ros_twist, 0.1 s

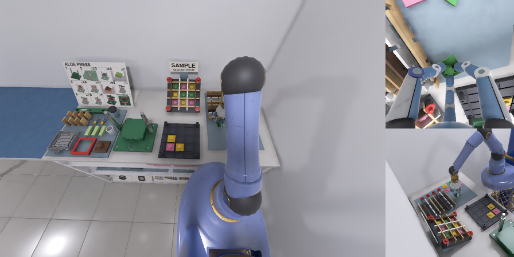R 494 -14 73, 1 0 -100, -67 75 -1, 22, tips 0 -18 146, 16 10 146, -17 10 146. Base. Head 1 57. Camera 10 152 734, 55 1 -84, 2 -100 0

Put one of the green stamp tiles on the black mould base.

twist: {linear: {x: -0.030, y: 0.227, z: 0.003}, angular: {x: -0.03, y: -0.02, z: -0.24}}
gripper: {position: 0.007}
thumb: {thumb_x: 0.000, thumb_y: 0.000, thumb_z: 0.000}
index: {index_x: 0.000, index_y: 0.000, index_z: 0.000}
middle: {middle_x: 0.000, middle_y: 0.000, middle_z: 0.000}
cmd_vel: {linear: {x: 0.000, y: 0.000}, angular: {z: 0.00}}
head: {pan: 0.00, tilt: 0.00}
